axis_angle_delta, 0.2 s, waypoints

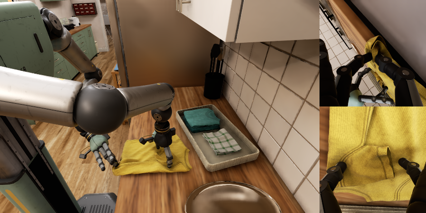R 529 -14 930, -1 1 -100, -39 92 1, 95, tips 0 -58 145, 23 99 132, 0 54 147, -23 98 133. L 320 -47 930, 64 -61 -47, 4 63 -77, 0, tips 0 10 146, 23 -87 141, 0 -7 148, -23 -87 141. Base. Camera 524 -529 1524, 0 84 -55, 100 -3 -4

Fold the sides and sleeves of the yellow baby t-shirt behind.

right position: 0.0 0.0 0.5; rotation: 0.92 0.37 -0.11 0.2; gripper: 9.3; thumb: 0.0 0.3 0.0; index: 0.0 0.4 -0.4; middle: 0.0 0.0 0.0; ring: 0.0 0.4 -0.4
left position: 0.0 0.0 -0.1; gripper: 0.2; thumb: 0.0 0.5 -0.1; index: 0.0 -1.4 -1.1; middle: 0.0 -0.5 -0.2; ring: 0.0 -1.4 -1.1
base: 0.0 0.0 0.0
